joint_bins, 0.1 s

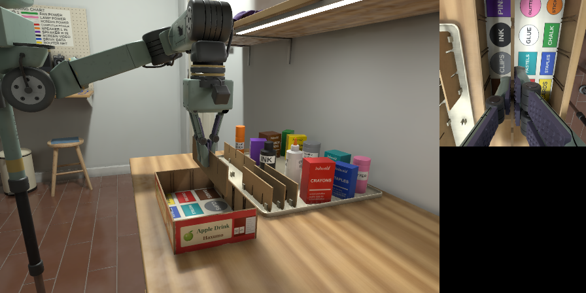R joints -13 109 86 99 71 91 -1, 616 -316 919, 0 1 -100, -100 -7 0, 2. Torso joints 612. Base. Camera 495 -831 1082, 26 93 -26, 96 -27 2

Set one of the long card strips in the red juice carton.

130 127 130 128 130 127 127 0 128 128 128 128
